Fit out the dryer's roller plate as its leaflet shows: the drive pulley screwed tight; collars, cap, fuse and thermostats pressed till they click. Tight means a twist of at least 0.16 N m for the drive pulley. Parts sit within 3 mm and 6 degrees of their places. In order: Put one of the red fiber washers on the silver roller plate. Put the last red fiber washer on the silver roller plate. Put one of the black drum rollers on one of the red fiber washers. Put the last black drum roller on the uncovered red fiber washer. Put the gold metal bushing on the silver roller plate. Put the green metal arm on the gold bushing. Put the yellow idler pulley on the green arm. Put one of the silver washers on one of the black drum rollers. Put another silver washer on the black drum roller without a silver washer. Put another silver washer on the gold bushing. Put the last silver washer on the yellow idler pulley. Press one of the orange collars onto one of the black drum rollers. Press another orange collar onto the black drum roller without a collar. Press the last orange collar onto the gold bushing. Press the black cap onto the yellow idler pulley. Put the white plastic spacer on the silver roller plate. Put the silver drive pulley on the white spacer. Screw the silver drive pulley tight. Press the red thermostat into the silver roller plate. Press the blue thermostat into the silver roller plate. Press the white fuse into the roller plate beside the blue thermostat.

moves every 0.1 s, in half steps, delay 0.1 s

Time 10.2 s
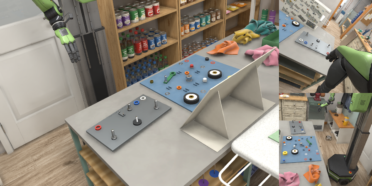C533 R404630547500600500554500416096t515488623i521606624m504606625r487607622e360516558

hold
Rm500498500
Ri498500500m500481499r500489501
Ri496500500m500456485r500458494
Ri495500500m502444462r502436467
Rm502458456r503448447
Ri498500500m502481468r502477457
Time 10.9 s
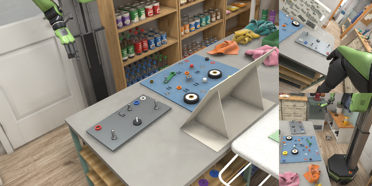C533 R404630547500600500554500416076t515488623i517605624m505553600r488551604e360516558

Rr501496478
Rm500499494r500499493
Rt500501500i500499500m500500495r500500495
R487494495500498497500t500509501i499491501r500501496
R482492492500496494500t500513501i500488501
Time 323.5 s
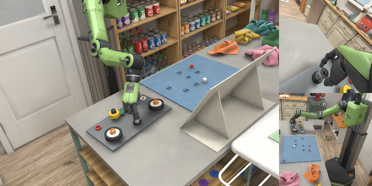C533 R478673474500600500470500404009t497529625i533561626m507545570r490541563e438630556

Rt509511499i492488497
Rt510507500i494491498
Rt510506499i494492497
Rt511506499i494492496
Rt512507498i493492496
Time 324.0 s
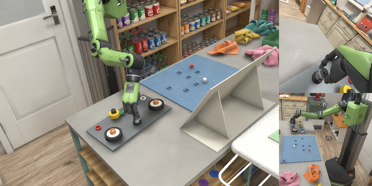C533 R478673474500600500470500405006t500531625i529559626m507545570r490541563e438630556

R501500502t513508498i493492496
Rt513509498i493492497
Rt513510498i493491497
Rt511511497
Rt510512497i497489497
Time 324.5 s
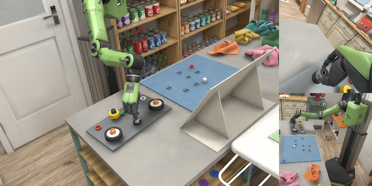C533 R478673474500600500470500404014t510525625i519564626m507545570r490541563e438630556

Rt504499499i497501499
Rt502496499i498504499
Rt500496500i500504500
Rt494498500i505502500
Rt488502500i511498500
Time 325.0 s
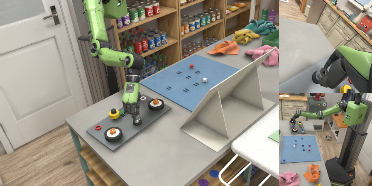C533 R478673474500600500470500404020t515522624i515568626m507545570r490541563e438630556

R500500500t484507500i515494500
Rt487508500i513492500
Rt495509500i505491499
Rt504511500i497490498
Rt509512499i493488497
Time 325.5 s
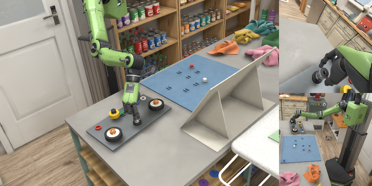C533 R478673474500600500470500404009t497528624i532561626m507545570r490541563e438630556

Rt510507500i493491498
Rt510506500
Rt510506499i494492497
Rt511507499i494492497
Rt512507498i493492496
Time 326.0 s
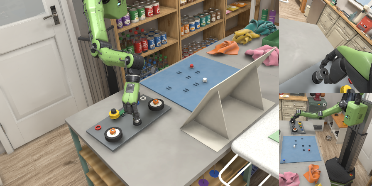C533 R478673474500600500470500404008t501530625i528560626m507545570r490541563e438630556

Rt513508498i493492496
Rt513509497i493491496
Rt512511497i494490496
Rt510512497i495489497
Rt504500500i496500500
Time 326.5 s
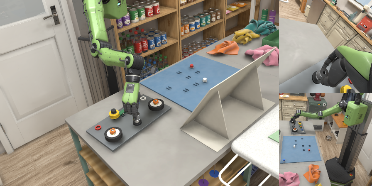C533 R478673474500600500470500404015t512525625i518565626m507545570r490541563e438631556

Rt502498500i498503500
Rt501496500i500504500
Rt497497500i503503500
Rt491500500i509500500
Rt485505500i514495500
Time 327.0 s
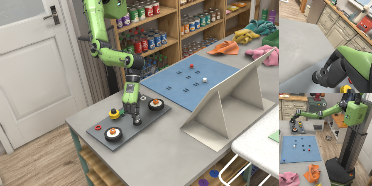C533 R478673474500600500470500404021t513521625i517569626m507545570r490541563e438630556

Rt485508500i515492500
Rt491509499i508492499
Rt501510499i500491498
Rt508512499i494489497
Rt509511499i493488497
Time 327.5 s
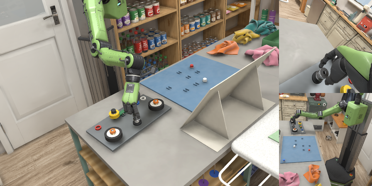C533 R478673474500600500470500404006t498531624i532560625m507545570r490541563e438630556

Rt510507500i494491498
Rt510506500
Rt511506499i493492497
Rt512506498i493492496
Rt513507498i492492496
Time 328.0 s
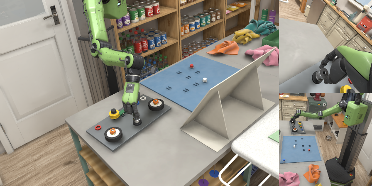C533 R478673474500600500470500404007t501530625i528560626m507545570r490541563e438630556

Rt513509498i493491496
Rt512510498i493490497
Rt511511497i495489497
Rt509512497
Rt504499499i498501499
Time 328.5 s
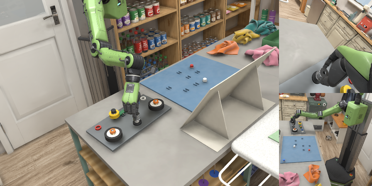C533 R478673474500600500470500404015t511525625i517565626m507545570r490541563e438630556

Rt501496500i499504500
Rt499496500i501504500
Rt493498500i506502500
Rt487503500i513497500
Rt484507500i515493500
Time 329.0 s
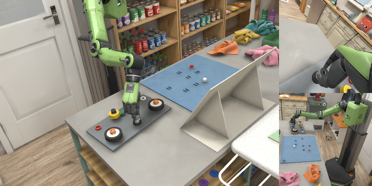C533 R478673474500600500470500404021t511521625i519569626m507545570r490541563e438630556

Rt488509500i511492500
Rt497510500i503491499
Rt505511500i496489498
Rt510512499i493488497
Rt510507499i493491497
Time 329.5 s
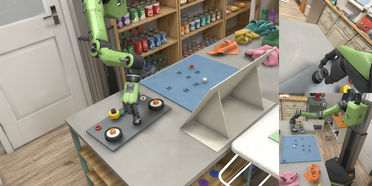C533 R478673474500600500470500404005t499532625i531559626m507545570r490541563e438630556

Rt510506499
Rt511506499i494492496
Rt512507499i494492497
Rt512507498i493492496
Rt512508498i492491497
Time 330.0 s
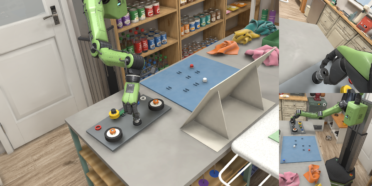C533 R478673474500600500470500404009t502529625i527561626m507545570r490541563e438630556

Rt512510497i493490496
Rt511511497i494489496
Rt510512497
Rt504500500i497500500
Rt502497500i499503500
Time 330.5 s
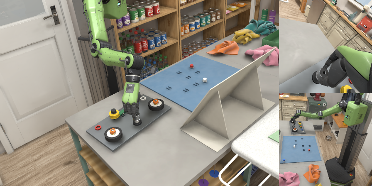C533 R478673474500600500470500404015t514524625i516565626m507545570r490541563e438631556

Rt501496500i500504500
Rt496498500i504503500
Rt489501500i510499500
Rt485506500i515495500
Rt486508499i514492499
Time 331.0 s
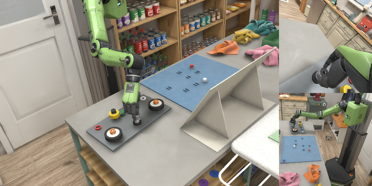C533 R478673474500600500470500404021t510521625i519569626m507545570r490541563e438630556

Rt493509499i507492499
Rt502510500i499490499
Rt508512500i493488498
Rt511508500
Ri494491497
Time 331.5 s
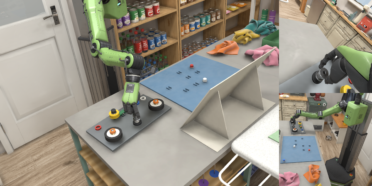C533 R478673474500600500470500405005t499532625i531558626m507545570r490541563e438630556

Rt510506499i494492496
Rt511506499i493492496
Rt512507498i492492496
Rt513508498i492492496
Rt513509498i493491497
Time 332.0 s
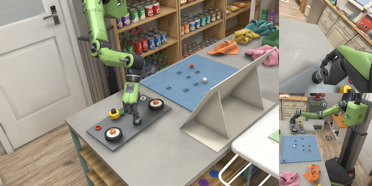C533 R478673474500600500470500404011t504528624i525562626m507545570r490541563e438630556

Rt513510498i494490497
Ri495489497
Rt505500499i495500499
Rt503498499i498502499
Rt501496499i500504499
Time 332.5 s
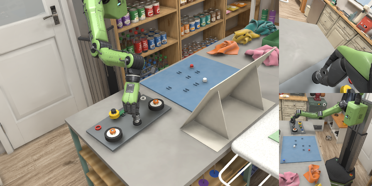C533 R478673474500600500470500404016t514524625i515565626m507545570r490541563e438630556

Rt498497500i502503500
Rt492499500i508501500
R500500500t486504500i513496500
Rt484508500i515492500
Rt490509500i510492500
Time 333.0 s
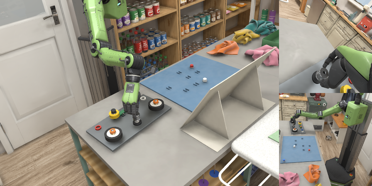C533 R478673474500600500470500404020t507522624i523568626m507545570r490541563e438630556

Rt499510500i502491499
Rt507511500i495489498
Rt509511499i492488497
Rt510507500i494491498
Ri494492497
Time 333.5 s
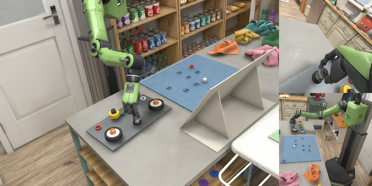C533 R478673474500600500470500405005t500532625i530559626m507545570r490541563e438630556

Rt511506499i494492497
Rt512506498i493492496
Rt512507498i492492496
Rt513509497i493491496
Rt512510498i493491497
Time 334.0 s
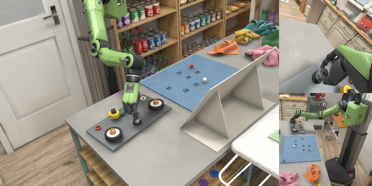C533 R478673474500600500470500404011t504527624i525562626m507545570r490541563e438630556

Rt512511497i495490497
Ri496489497
Rt504499500i497501500
Rt501497500i498504500
Rt499496500i500504500
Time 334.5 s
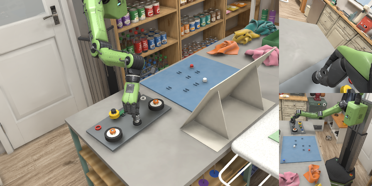C533 R478673474500600500470500404016t515524625i515565626m507545570r490541563e438631556

Rt494498500i505502500
Rt488502500i512498500
Rt484506500i515494500
Rt487508499i513492499
Rt495509500i505492499
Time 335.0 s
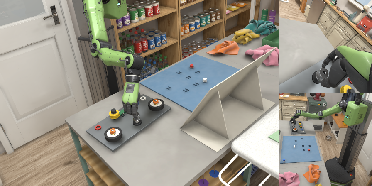C533 R478673474500600500470500404016t501524625i529565626m507545570r490541563e438630556

Rt504511499i497490498
Rt509512499i493488497
Rt511507500i494491498
Ri494491498
Ri494492497
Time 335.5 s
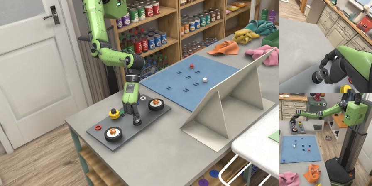C533 R478673474500600500470500405005t500532624i530559626m507545570r490541563e438630556

Rt511507499i493492497
Rt512507498i493492496
Rt513508497i492492496
Rt513509497i493491496
Rt512511497i494490496
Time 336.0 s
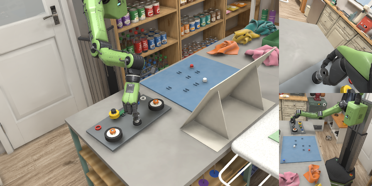C533 R478673474500600500470500404013t506526625i522563626m507545570r490541563e438631556

Rt510512497i496489497
Rt505500500i497500500
Rt502498500i498503500
Rt501496500i500504500
Rt497497500i503503500
